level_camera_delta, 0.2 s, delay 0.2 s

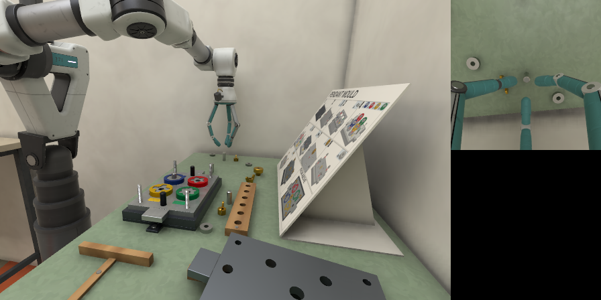R 1 178 810, 0 100 0, -67 1 74, 30, tips 0 -21 200, 19 11 199, -18 11 199. Base. Camera 1066, 0 24 97, 100 -2 0

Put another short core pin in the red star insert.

R499514498500500500501t500500500i500500500m500499500 B500500500
